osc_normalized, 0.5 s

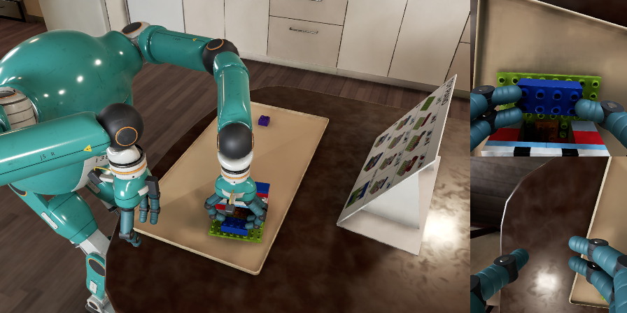R 454 -272 154, 0 -1 -100, -24 97 -1, 41, tips 0 -29 145, 12 29 147, -12 29 147. L 570 -94 46, 0 0 -100, -97 -23 0, 48, tips 0 33 131, 12 -32 132, -12 -32 132. Base. Camera 832 -648 722, -34 71 -62, 90 43 0

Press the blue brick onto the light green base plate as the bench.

[0.000, 0.000, 0.000, 0.000, 0.000, 0.000, 0.35, 0.000, 0.000, 0.000, 0.000, 0.000, 0.000, 0.000, 0.000, 0.000, 0.001, -0.003, -0.048, 0.032, -0.054, 0.011, 0.47, 0.000, 0.000, 0.000, 0.000, 0.000, 0.000, 0.000, 0.000, 0.000, 0.000, 0.000, 0.000]
